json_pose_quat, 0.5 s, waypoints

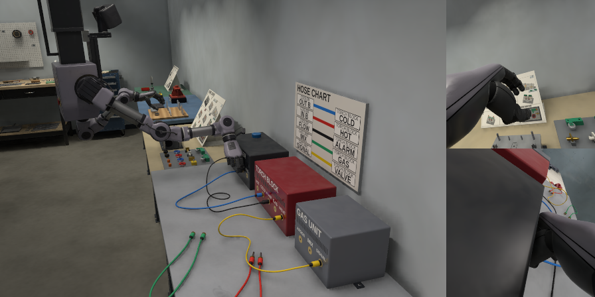R 610 -512 72, 13 4 -99, -26 -96 -7, 14, tips 15 32 124, 22 61 126, 5 61 125, -12 44 55, -28 41 50. L 492 260 259, 58 -35 -73, -81 -12 -58, 41, tips 15 -19 124, 23 -75 125, 5 -74 125, -13 -75 122, -34 -75 109. Base. Camera -190 -1925 726, 43 84 -32, 89 -46 -3
{"right": {"position": [0.610, -0.512, 0.072], "rotation": [0.027, -0.989, 0.133, -0.061], "gripper": 0.014, "thumb": [0.015, 0.032, 0.124], "index": [0.022, 0.061, 0.126], "middle": [0.005, 0.061, 0.125], "ring": [-0.012, 0.044, 0.055], "little": [-0.028, 0.041, 0.050]}, "left": {"position": [0.492, 0.260, 0.259], "rotation": [0.088, -0.659, 0.659, -0.353], "gripper": 0.041, "thumb": [0.015, -0.019, 0.124], "index": [0.023, -0.075, 0.125], "middle": [0.005, -0.074, 0.125], "ring": [-0.013, -0.075, 0.122], "little": [-0.034, -0.075, 0.109]}, "base": [0.000, 0.000, 0.000]}

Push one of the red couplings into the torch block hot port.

{"right": {"position": [0.533, -0.494, 0.126], "rotation": [0.016, -0.979, 0.124, -0.158], "gripper": 0.023, "thumb": [0.015, 0.028, 0.124], "index": [0.022, 0.066, 0.126], "middle": [0.005, 0.066, 0.125], "ring": [-0.011, 0.040, 0.066], "little": [-0.027, 0.037, 0.059]}, "left": {"index": [0.023, -0.074, 0.126], "middle": [0.005, -0.075, 0.126], "ring": [-0.014, -0.075, 0.122]}}
